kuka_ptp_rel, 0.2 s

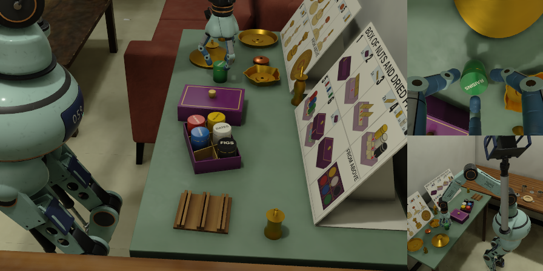R joints -32 42 97 -7 35 38, 427 285 842, 0 -1 -100, 100 0 0, 49, tips 0 -33 146, 29 17 146, -28 16 146. Torso joints 288. Base. Camera 460 -941 1476, -6 80 -60, 100 7 0

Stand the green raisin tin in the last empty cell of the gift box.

PTP_REL {A1 0.00, A2 0.66, A3 0.18, A4 -0.34, A5 -1.20, A6 0.34}
GRIP(40.4)
SET_thumb({thumb_x 0.0, thumb_y 0.2, thumb_z 1.5})
SET_index({index_x 3.0, index_y 1.5, index_z 2.2})
SET_middle({middle_x -4.4, middle_y 2.1, middle_z 2.8})
